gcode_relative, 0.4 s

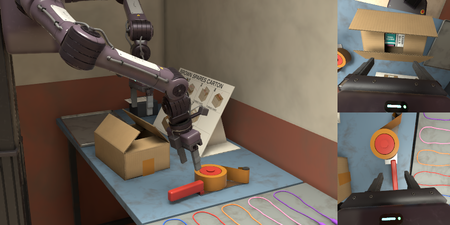R 502 -338 941, 24 12 -96, 44 -90 0, 60. L 392 0 1027, 0 0 -100, -36 93 0, 110. Base. Camera 213 -1615 1511, 16 94 -30, 98 -17 -1

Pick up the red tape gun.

T1 G91 G1 X15.7 Y6.5 Z-52.4 A-6.1 B12.3 C-1.0 S59.9
T2 G91 G1 X1.1 Y0.4 Z-0.4
